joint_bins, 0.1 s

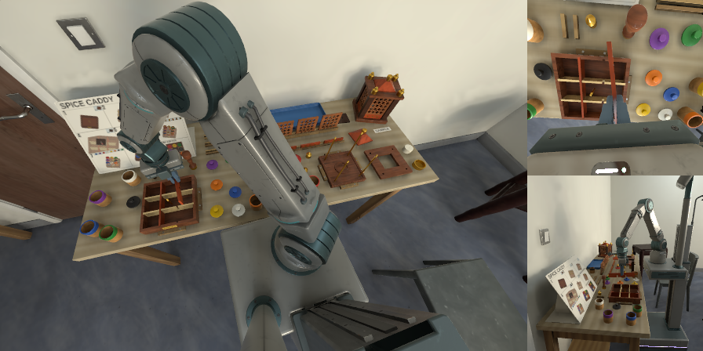R joints -41 29 6 111 -5 41 45, 390 336 141, 0 -1 -100, 9 -100 1, 5. Torso joints 559. Base. Head -17 60. Camera -13 131 733, 48 -14 -87, -29 -96 0

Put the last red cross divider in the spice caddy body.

121 135 125 128 128 120 140 0 128 128 128 128 128 128
